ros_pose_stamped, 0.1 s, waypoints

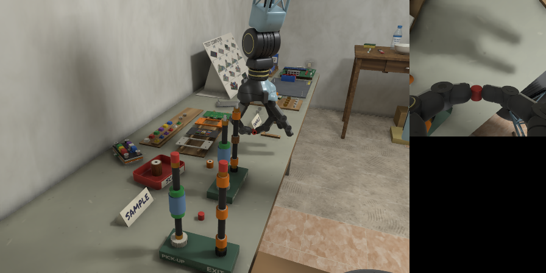R 559 14 85, 0 1 -100, -66 -75 -1, 11, tips 0 -20 158, 30 110 169, 0 14 160, -30 110 169. Camera 180 830 499, 51 -74 -43, -82 -57 0
pose: {position: {x: 0.5587, y: 0.0144, z: 0.0846}, orientation: {x: -0.936, y: 0.351, z: -0.001, w: 0.003}}
gripper: {position: 0.0110}
thumb: {thumb_x: 0.0000, thumb_y: -0.0200, thumb_z: 0.1576}
index: {index_x: 0.0303, index_y: 0.1095, index_z: 0.1687}
middle: {middle_x: 0.0000, middle_y: 0.0143, middle_z: 0.1602}
ring: {ring_x: -0.0303, ring_y: 0.1096, ring_z: 0.1687}

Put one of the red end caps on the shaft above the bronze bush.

pose: {position: {x: 0.5589, y: 0.0145, z: 0.0977}, orientation: {x: -0.935, y: 0.355, z: -0.001, w: 0.003}}
gripper: {position: 0.0000}
thumb: {thumb_x: 0.0000, thumb_y: -0.0171, thumb_z: 0.1560}
index: {index_x: 0.0303, index_y: 0.1089, index_z: 0.1689}
middle: {middle_x: 0.0000, middle_y: 0.0109, middle_z: 0.1588}
ring: {ring_x: -0.0303, ring_y: 0.1090, ring_z: 0.1688}
